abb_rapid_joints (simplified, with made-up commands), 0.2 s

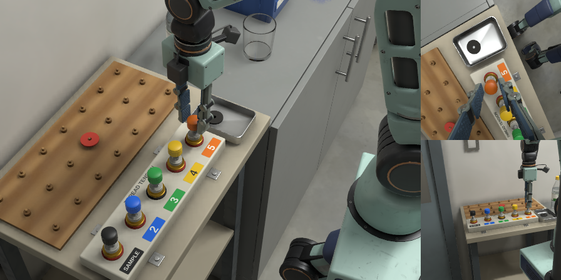R joints -7 11 -17 119 4 51 98, 420 -55 98, 1 0 -100, -94 33 -1, 35. Torso joints 310. Camera 115 690 961, 22 -62 -76, -94 -35 1
MoveAbsJ [-7.5,10.8,-16.9,118.7,3.8,50.6,98.1], v10, fine, tool0;
g_MoveTo 34.6;
Set_torso [309.6];

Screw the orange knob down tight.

MoveAbsJ [-4.1,10.6,-13.3,118.7,3.2,50.6,70.5], v80, fine, tool0;
